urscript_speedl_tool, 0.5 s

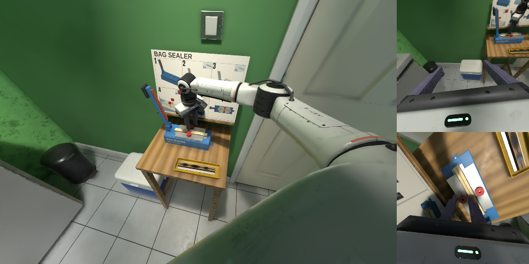R -35 490 524, 3 99 13, -78 11 -61, 36. L -523 242 0, -2 54 84, 100 4 0, 128. Base. Head -28 46. Camera 582, 0 72 70, 100 0 0

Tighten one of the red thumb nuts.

speedl(in_tool([-0.003, 0.000, -0.002, 0.00, 0.00, 0.00]), a=5) # right
rq_move(255) # right
speedl(in_tool([0.000, 0.000, 0.000, 0.00, 0.00, 0.00]), a=5) # left
rq_move(0) # left
set_base([0.000, 0.000, 0.000])
set_head([0.00, 0.00])
